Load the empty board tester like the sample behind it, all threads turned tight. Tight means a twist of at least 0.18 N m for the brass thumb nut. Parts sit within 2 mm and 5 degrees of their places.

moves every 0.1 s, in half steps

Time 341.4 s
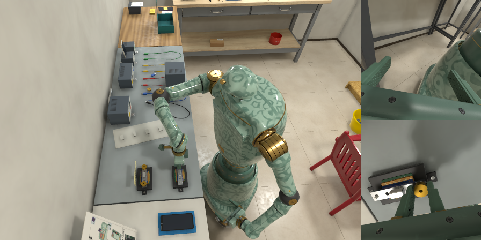C550 R493785411500600500498500600024e469728479 L558868390441535573576493565110e628791373

R502500499500538500500
R502500499500538500500
R502500499500538500500
R501500497500538500500
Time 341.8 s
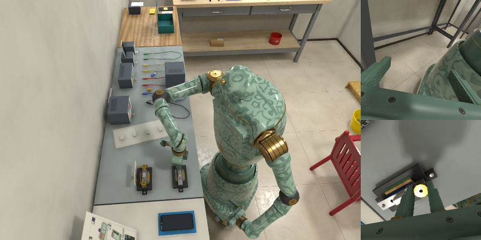C550 R493785411500600500522500598024e469730480 L558868390441535573576493565110e628791373

R501500497500538500500
R501500497500538500500
R501500497500542500500
R501500497500568500500e505526496
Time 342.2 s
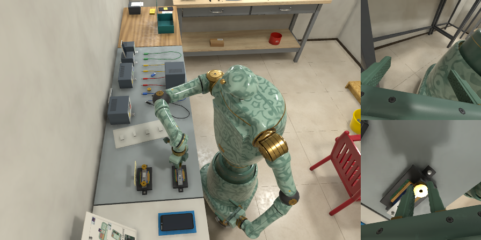C550 R493785411500600500554500584024e469732480 L558868390441535573576493565110e628791373

R501500497500596500500
R501500497500610500500
R501500497500612500500
R501500497500598500500
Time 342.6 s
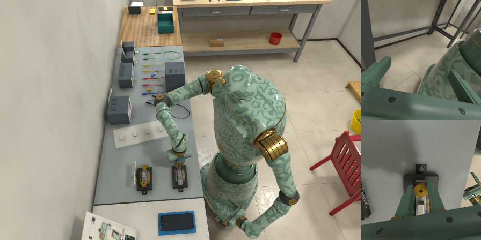C550 R494785411500600500598500522024e471739479 L558868390441535573576493565110e628791373

R501500496499574498510
R501500496499516498500
R502500499500458500500
R501498502500416500500
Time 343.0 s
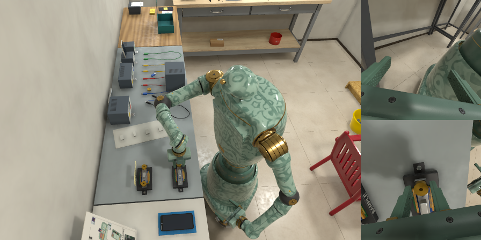C550 R494785411500600500597500524034e471740479 L558868390441535573576493565110e628791373

R501498502500396500500
R500498500500388500500
R500498500500388500500
R501500502500388500500
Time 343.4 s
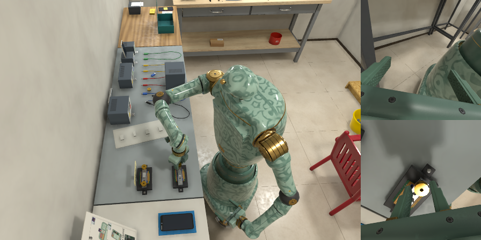C550 R493785411500600500558500581034e470733479 L558868390441535573576493565110e628791373

R501500502500386500500e497478503
R500498500499386498500
R500498500499388498500
R500498500498388501500
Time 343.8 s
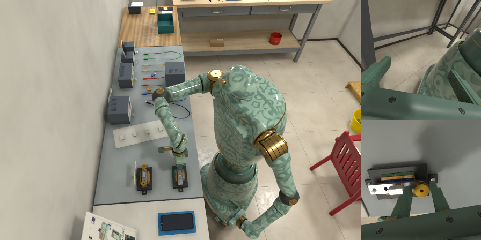C550 R493785411501600500469500595034e469728479 L558868390441535573576493565110e628791374

R501498502498388501500
R501498502500388500500
R501500502500388500500
R502500499500388500500
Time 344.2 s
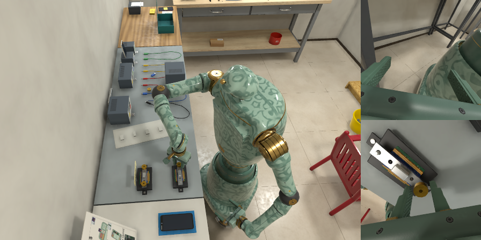C550 R493785411500600500409500541034e469722479 L558868390441535573576493565110e628791374

R502498499500386500500
R500498500500386500500
R500498500500388500500
R500498500500388500500
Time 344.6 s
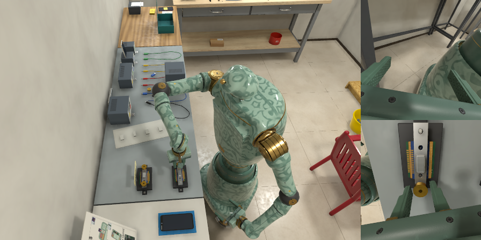C550 R493785411500600500408500460034e470716478 L558868390441535573576493565110e628791374

R501500502499386498500
R501500502499388498500
R500500500500388500500
R502498499498386501500
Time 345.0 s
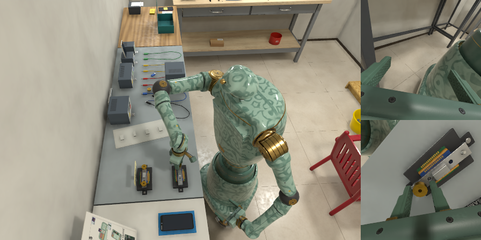C550 R493785411500600500468500405034e471712477 L558868390441535573576493565110e628791374

R503498501500388500500
R501498502500388500500e502492499
R500500500500386500500
R500500500500386500500
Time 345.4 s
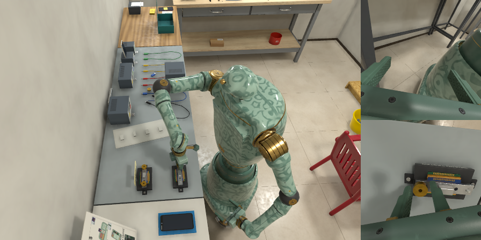C550 R493785411500600500549500413034e472710477 L558868390441535573576493565110e628791373

R500498500500390500500
R500498500500404500500
R500500500500422500466
R501500502500454500500
